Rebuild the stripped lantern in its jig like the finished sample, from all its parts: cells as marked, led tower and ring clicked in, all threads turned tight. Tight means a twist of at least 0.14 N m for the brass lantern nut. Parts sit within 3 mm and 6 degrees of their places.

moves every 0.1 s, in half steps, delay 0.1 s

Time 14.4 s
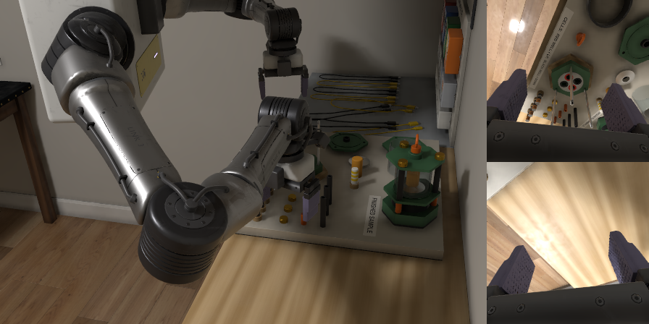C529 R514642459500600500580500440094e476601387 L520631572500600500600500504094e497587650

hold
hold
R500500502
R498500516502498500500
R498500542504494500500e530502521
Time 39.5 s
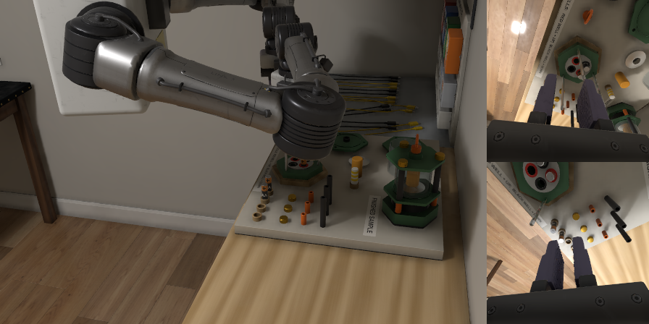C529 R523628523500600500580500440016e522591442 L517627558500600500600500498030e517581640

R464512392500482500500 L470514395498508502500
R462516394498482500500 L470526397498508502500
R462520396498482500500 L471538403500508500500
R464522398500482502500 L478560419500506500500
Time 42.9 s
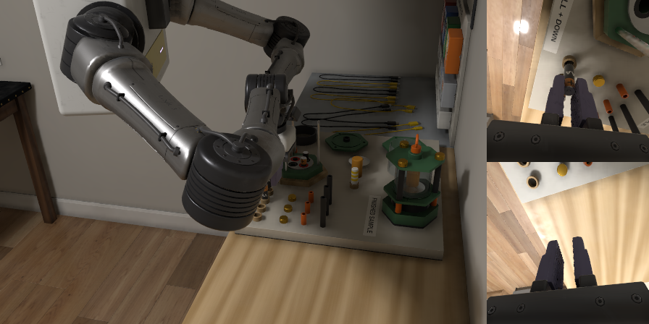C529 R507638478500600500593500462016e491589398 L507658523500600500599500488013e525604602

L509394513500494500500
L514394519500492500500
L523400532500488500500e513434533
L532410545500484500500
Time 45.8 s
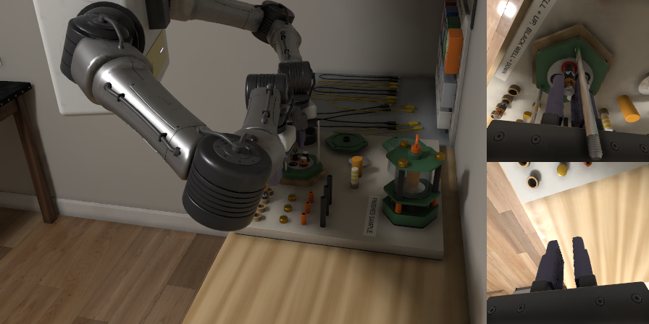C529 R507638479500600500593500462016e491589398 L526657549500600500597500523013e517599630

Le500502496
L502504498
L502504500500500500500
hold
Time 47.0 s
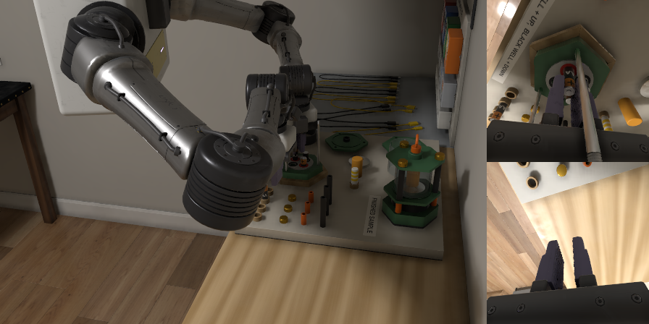C529 R507638479500600500593500462016e491589398 L526659549500600500597500523013e517600629

L498518502
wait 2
L498506500
L500502500500500500510
L500500500500500500505
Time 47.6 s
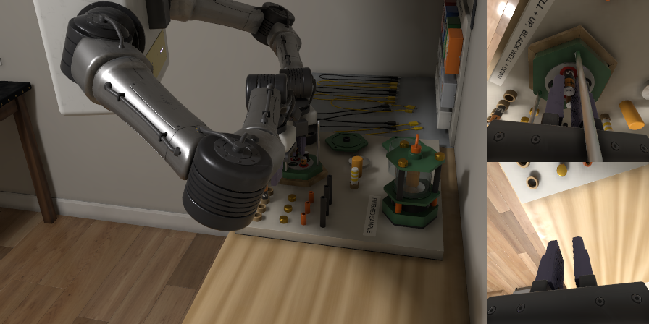C529 R507638479500600500593500462016e491589398 L526661549500600500597500523013e517600629

hold
hold
hold
hold
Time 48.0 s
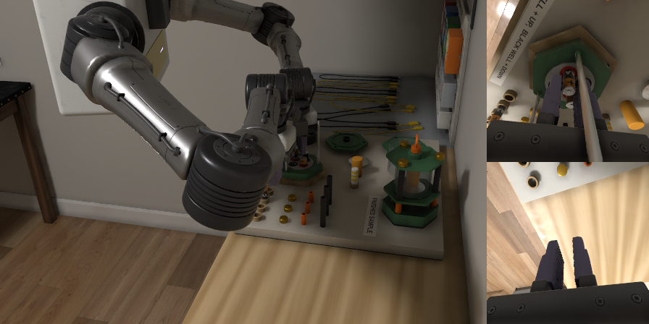C529 R507638479500600500593500462016e491589398 L526661549500600500597500523018e517600629

L500498500
L500490500
L500482500
L500480500
L500482500
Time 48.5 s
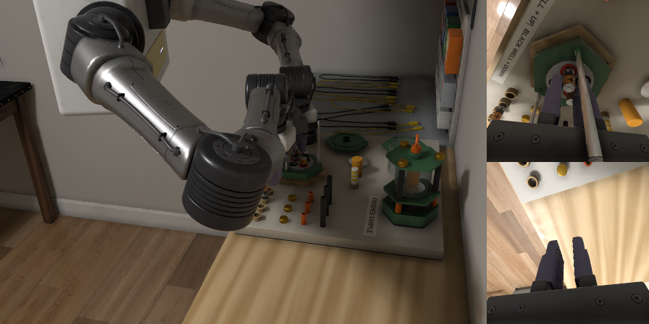C529 R507638478500600500593500462016e491589398 L526659549500600500597500523018e517600629

L500488500
hold
hold
L500502500500500500482
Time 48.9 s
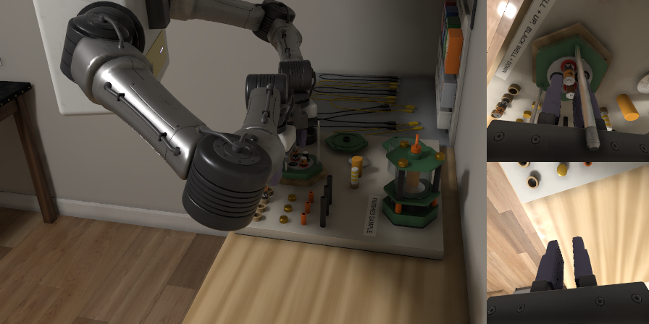C529 R507638478500600500593500462016e491589398 L526656549500600500597500523018e518598630

hold
hold
hold
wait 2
L500502500
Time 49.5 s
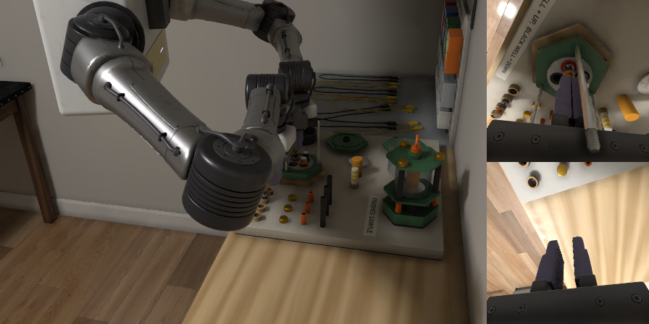C529 R507638479500600500593500462016e491589398 L526656549500600500597500523000e518598630

L500514500
L498526502
L498528502
L496532504
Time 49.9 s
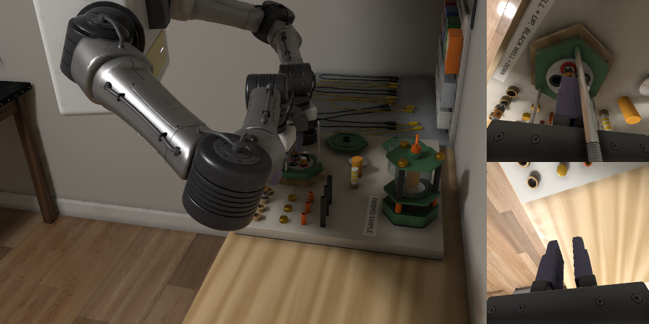C529 R507638479500600500593500462016e491589398 L526658549500600500597500523000e517599629

L494532501
L494528501
L496522502
hold
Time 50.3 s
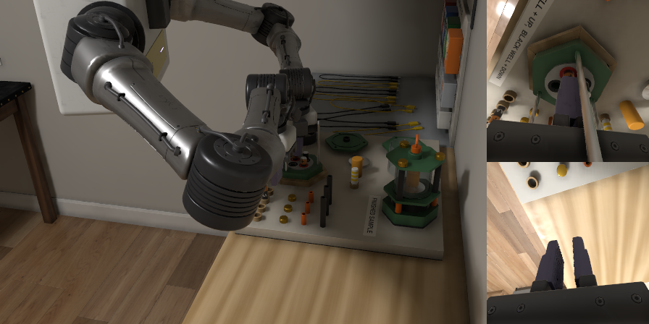C529 R507638479500600500593500462016e491589398 L526661549500600500597500523000e517601629

hold
L496500502
L496474502
L498436502e511464507
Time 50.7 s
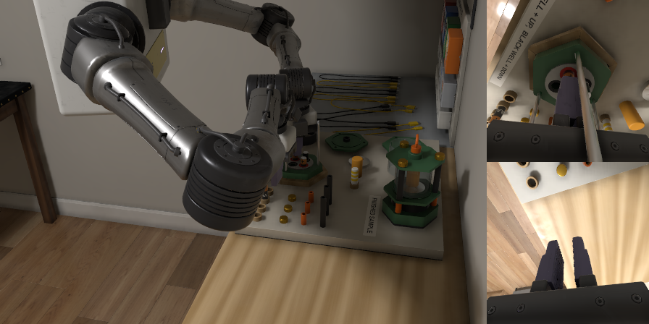C529 R507638478500600500593500462016e491589398 L526660549500600500597500523000e517601629

L502406502e515448508
L502398500e515446510
L496404496500502502530e516450500
L483422472500510502500
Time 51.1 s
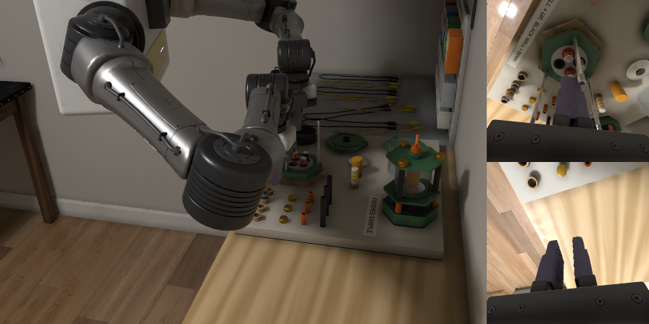C529 R507638479500600500593500462016e491589398 L526641550500600500597500523000e519592631

L469444447500518500500
L455474425500526500500
L448498415500530500500
L448520413500532500500
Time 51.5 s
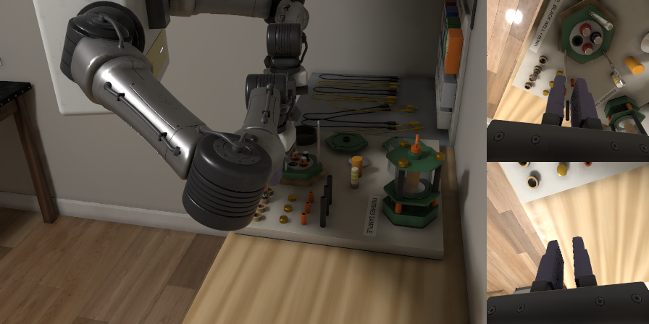C529 R507638479500600500593500462016e491589398 L518632538500600500600500508016e525587622

L450534417500532500500
L455552425498528500500
L460568436498524500500
L470582455500516500500
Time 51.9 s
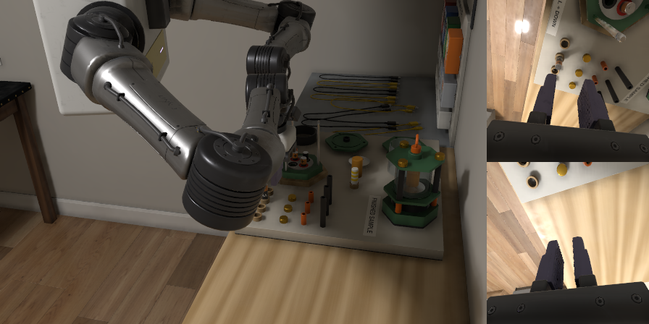C529 R507638478500600500593500462016e491589398 L508640521500600500599500487030e529593602

L483588472500510500500
L493574487
L498550496
L500526500
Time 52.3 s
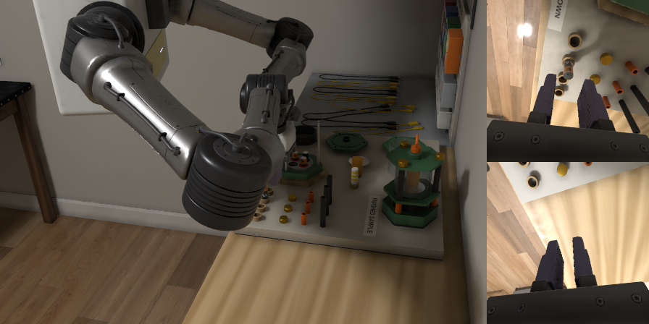C529 R507638479500600500593500462016e491589398 L505657516500600500598500480030e526603594

hold
hold
hold
L502512500e502498502
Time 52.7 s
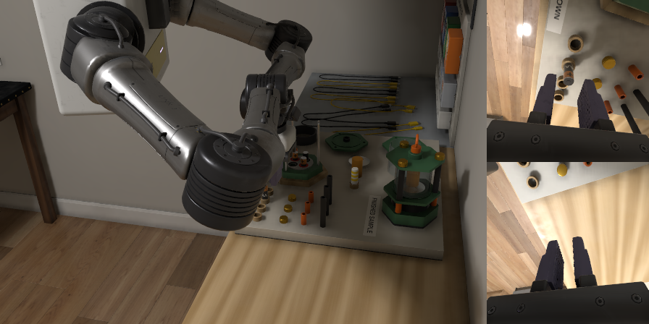C529 R507638479500600500593500462016e491589398 L505659516500600500598500480030e526605594

L500526500
L500530500
L500526500
L500516500
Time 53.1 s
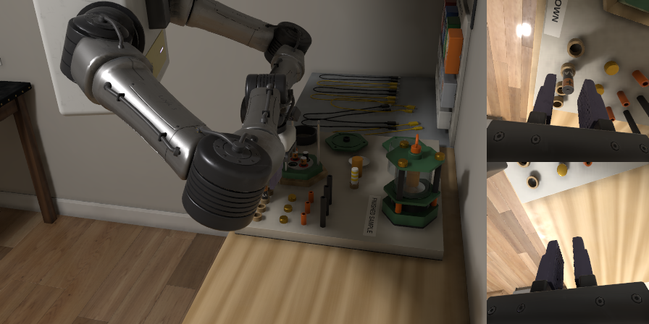C529 R507638478500600500593500462016e491589398 L505664516500600500598500480030e525606594

hold
hold
L500500500500500500470
hold
hold
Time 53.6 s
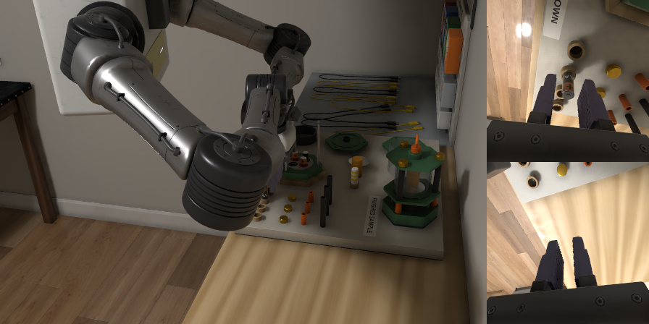C529 R507638479500600500593500462016e491589398 L505665516500600500598500480030e525607594

hold
hold
hold
hold
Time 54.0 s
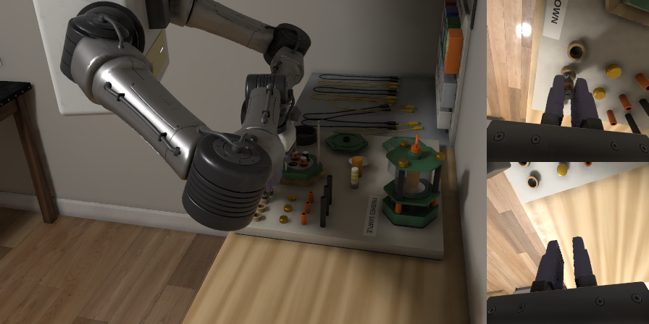C529 R507638479500600500593500462016e491589398 L505665516500600500598500480013e525607594

hold
R501486508514508499514 L500478500
R504472517532520501500 L502454500498500502500
R511464533552532503500 L513430507493498507500
R517464550566540502500 L524418518488494517500
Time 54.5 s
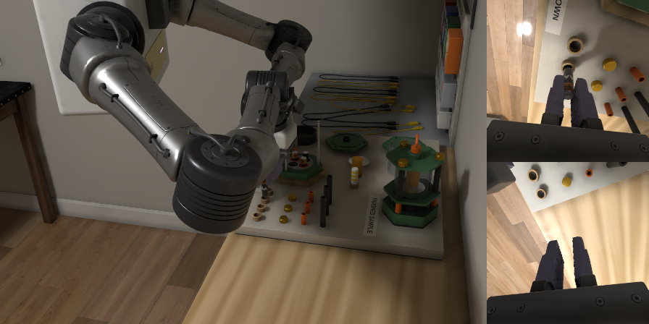C529 R508634481500599516589507454016e488588396 L505659516499600499598501480013e526605595

R524464561576546503500e443504468 L537416532477488532500
R528466563578546504500 L547422537465482547500
R530466563578548504500 L553428537456476558500
R532466563578548502500 L555432537450474563500
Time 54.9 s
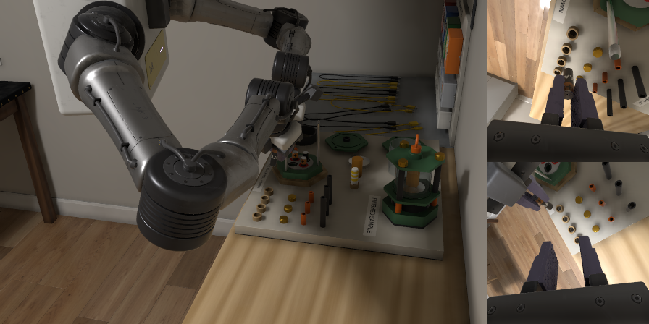C529 R513626493511577563570538440030e477590390 L513641522474594478596523488013e525599611

R532466559576546501500 L553438535450474563500
R532468559574544501500 L553442533452476562500
R534470560570542503500 L549448529454476560500
R536472562568540503500e463644571 L548450527454476560500
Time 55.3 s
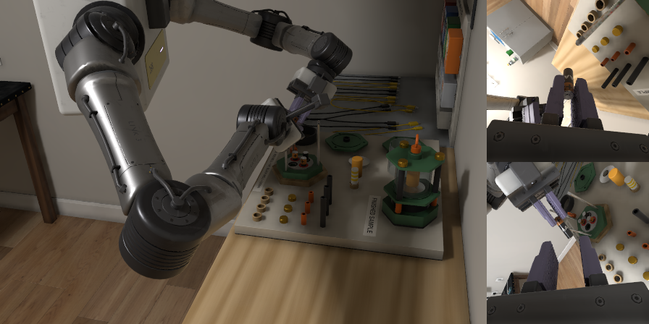C529 R520619506536536586550570450030e470602391 L525628529445561443579560489013e516604628

R535478556558534502500e462640585 L546452523454476560500
R530484547540524500500e468616585 L544454518454476562500
R521492530524516500500e480576566 L534466505459478554500
R511498513e489536533 L517482492470484539500
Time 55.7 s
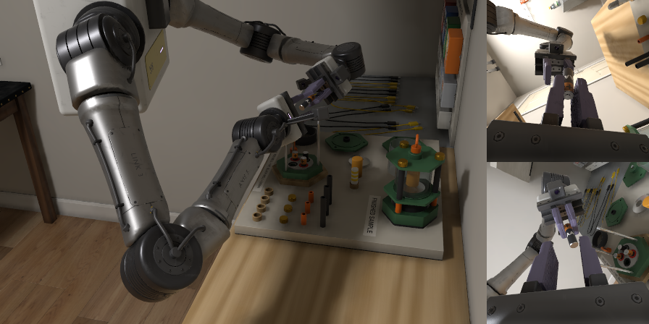C529 R527615517554505584541586468030e463629407 L534617534441513420550583476013e508614632

L504494484484492523500
L499498490493496509500
R500500502 L500500498
hold
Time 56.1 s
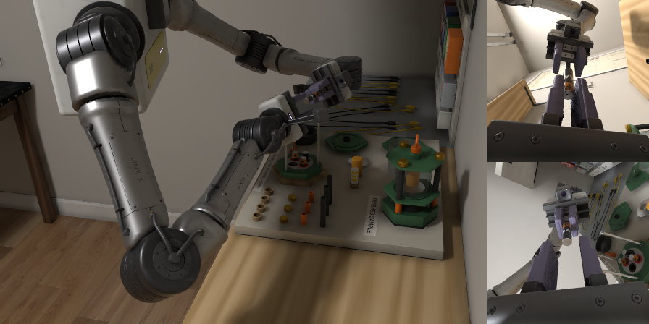C529 R528615517556503583540586470030e462633411 L535616532445496417540587470013e504620630

hold
hold
hold
hold
R507500511500498500500
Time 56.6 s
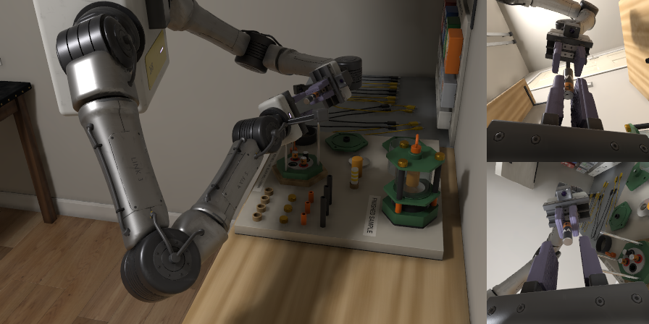C529 R528615518555503583540586470030e462633411 L535616532445496417540587470013e504620630

R514500519
R520500526500498502500
R517500528500498502500
R516500526
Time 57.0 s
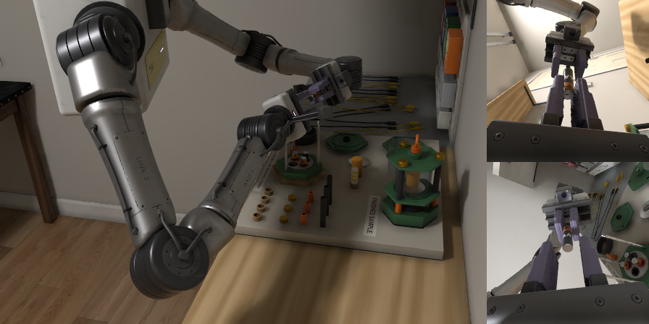C529 R530615521554504584540587470030e466634414 L535616532445496417540587470013e504620630

R514500521
R509500513
hold
hold
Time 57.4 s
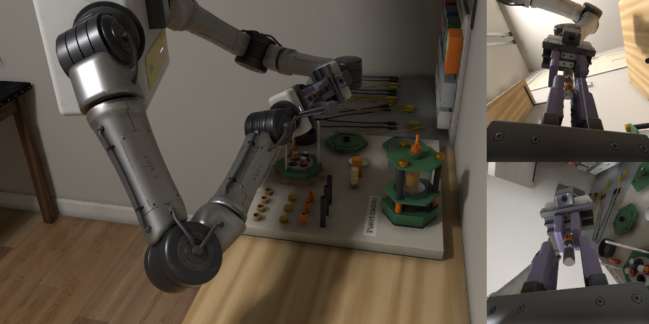C529 R533615526554504584540587470030e470636418 L535616532445496417540587470013e504620630

R498500498500500500470
hold
R500500500
hold
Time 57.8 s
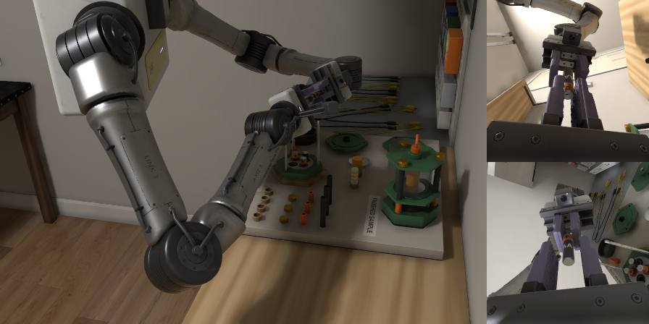C529 R533615526554504584540587470027e470636418 L535616532445496417540587470013e504620630

hold
hold
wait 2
L500500500500500500517
hold
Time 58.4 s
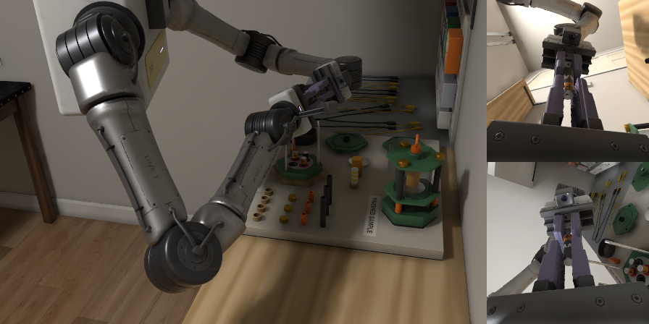C529 R533615526554504584540587470013e470636418 L535616532445496416540587470013e504620630

hold
hold
hold
hold
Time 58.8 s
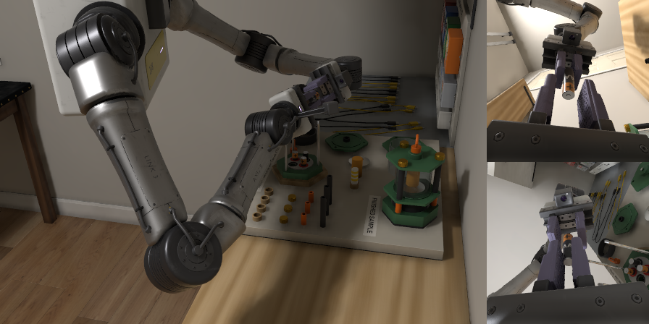C529 R533615526554504584540587470013e470636418 L535616532445496416540587470030e504620630

L505500509
L518500526
R496500502492496501500 L527504549502502496500
R490502503478490504500 L530508567509504489500
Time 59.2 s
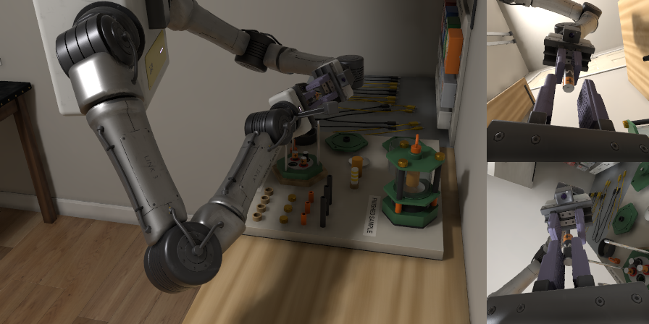C529 R533615526554504584540587470013e470636418 L538616535445496417540587470030e504620630

R485504511457482506500 L526514585522506478500e504454547
R484508525439474510500e611414493 L515520598536510465500e502436560
R485510535426470513500 L504528609547512452500e493428568
R484510541420466514500 L497532614554514445500e485426569
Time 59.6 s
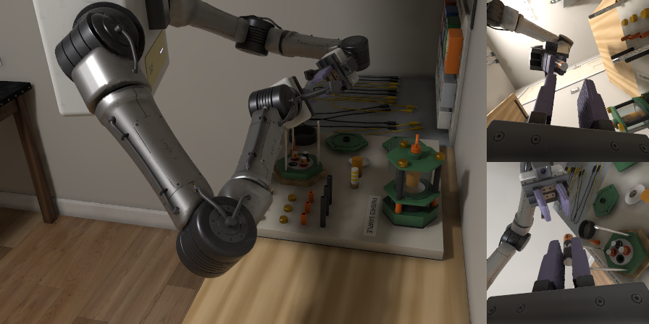C529 R530617529540537584541575448013e484624414 L542620554442523422555582484030e504611639

R486512539418466514500 L493536616560516442500
R488512539418466514500 L491538616562518440500
R486510539418466514500 L489538617564518438500
R488510539418466512500 L489538615564518436500
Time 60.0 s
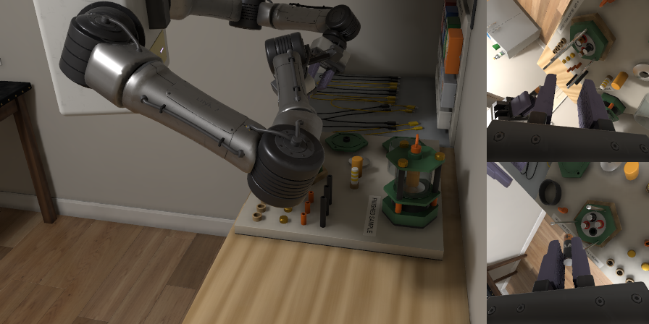C529 R527619538516582555552540424013e512602430 L540628579457575450585552505030e499596654

R491512535422468513500 L489540611562518438500
R493516531431472511500 L490546606560516442500
R494530522449480509500 L492548582547512452500
R497554510476490504500 L496548542525508474500
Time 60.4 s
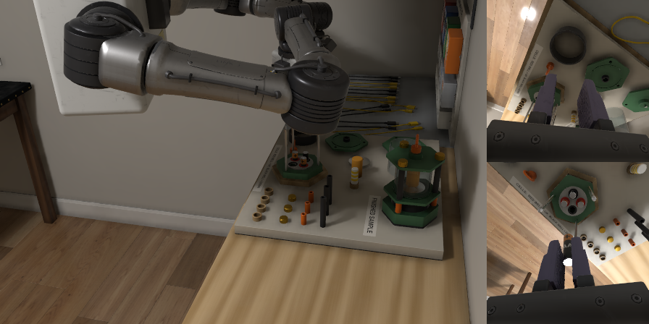C529 R525622545501600506567504426013e526586458 L538637602493599493599507508030e488588665

R500576500 L499540512509502493500
R500586498 L500520500502500498500
R500586500
R500586502500500500500
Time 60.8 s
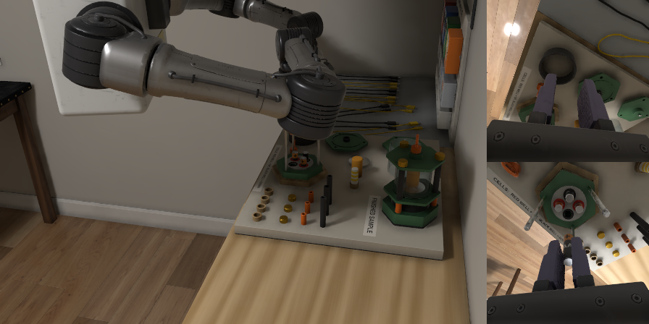C529 R525638545500600500569500427013e526591464 L538643605501600500600499506030e485589667

R500578500
R500562500e484542500
R500540500
R500520500
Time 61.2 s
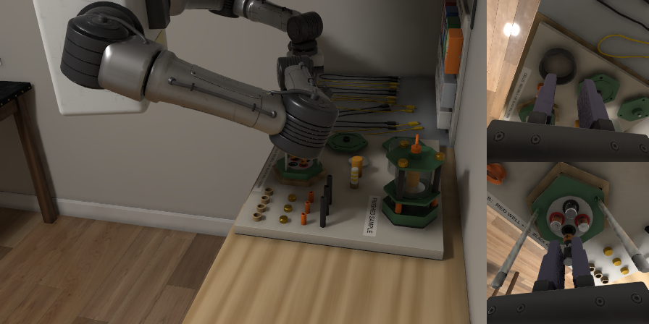C529 R525653546499600500569500427013e522601464 L538643605500600500600500506030e485589667

hold
hold
hold
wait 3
R498506500
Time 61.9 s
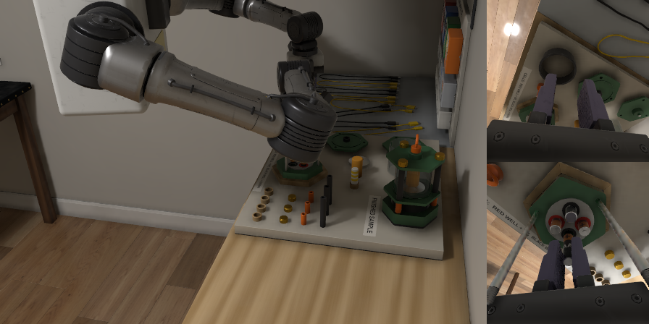C529 R525655546500600500569500427013e522603464 L538643605500600500600500506030e485589667

R498514498500500498500
R498516498
R500512498
hold
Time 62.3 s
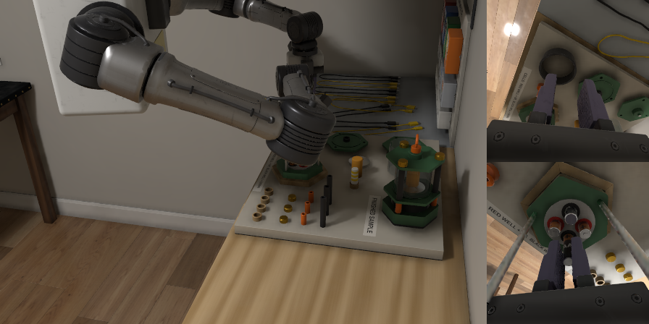C529 R525657545501600500569500427013e521604464 L538643605500600500600500506030e485589667

hold
R502504500
hold
R500504502
hold
R498504502
R498504500 L500500500
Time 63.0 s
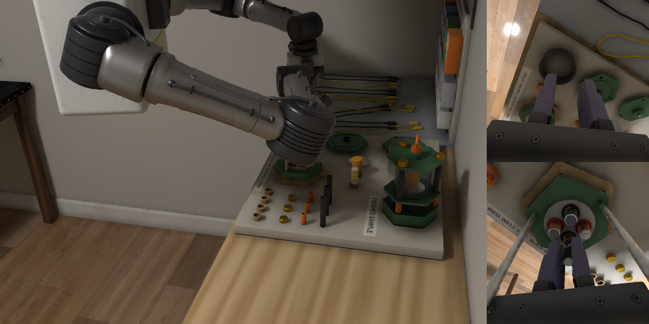C529 R525657545500600500569500427013e521604464 L538643605500600500600500506030e485589667

hold
R498506498
R498512498
R498520500
R498526500
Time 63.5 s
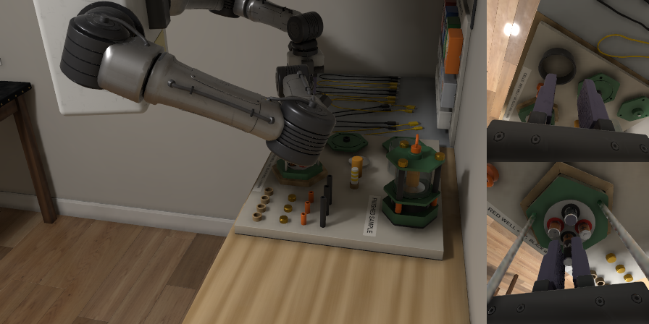C529 R525658545501600500569500427013e521604464 L538643605500600500600500506030e485589667

R498530500
R498524498
R498518498
hold
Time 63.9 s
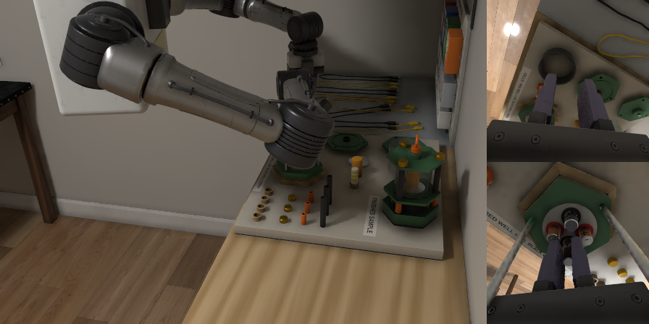C529 R525660545501600500569500427013e520606464 L538643605500600500600500506030e485589667

hold
R498506500
R500502500500500500510
R500500500500500500505
hold
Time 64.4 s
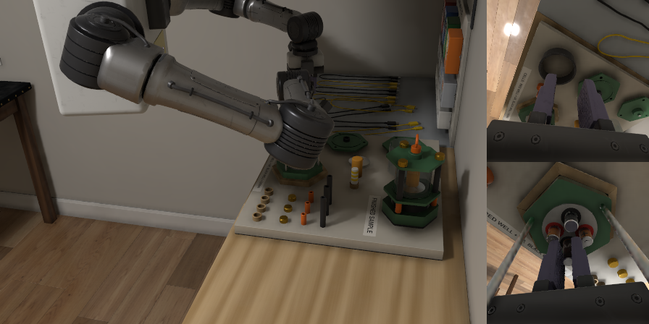C529 R525661545500600500569500427013e520606464 L538643605500600500600500506030e485589667

hold
hold
hold
R500498500
R500490500
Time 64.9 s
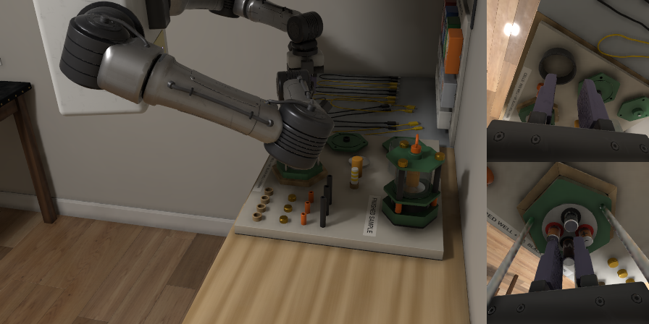C529 R525661545501600500569500427018e520606464 L538643605500600500600500506030e485589667

R500480500
R500478500
R500482500
R500490500
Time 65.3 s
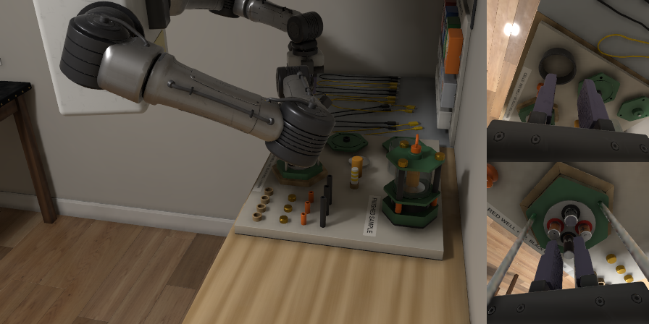C529 R525657545501600500569500427018e521604464 L538643605500600500600500506030e485589667

R500496500
hold
R500500500500500500482
hold
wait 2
